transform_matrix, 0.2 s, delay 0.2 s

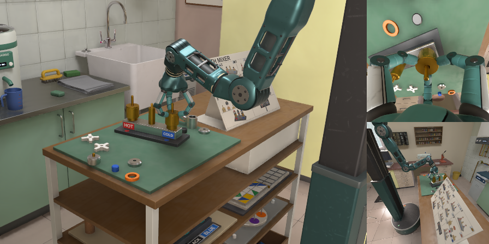R 505 -9 103, 0 0 -100, -84 54 0, 41, tips 0 -31 137, 24 14 136, -24 14 136. Base. Camera -417 900 568, 65 -68 -35, -71 -70 4
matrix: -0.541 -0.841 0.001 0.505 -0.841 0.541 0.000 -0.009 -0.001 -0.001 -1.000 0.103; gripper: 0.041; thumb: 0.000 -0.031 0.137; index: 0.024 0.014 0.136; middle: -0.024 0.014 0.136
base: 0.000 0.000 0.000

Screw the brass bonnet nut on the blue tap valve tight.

matrix: -0.984 -0.176 0.003 0.507 -0.176 0.984 0.000 -0.009 -0.003 0.000 -1.000 0.103; gripper: 0.026; thumb: 0.000 -0.022 0.132; index: 0.012 0.006 0.129; middle: -0.012 0.007 0.129
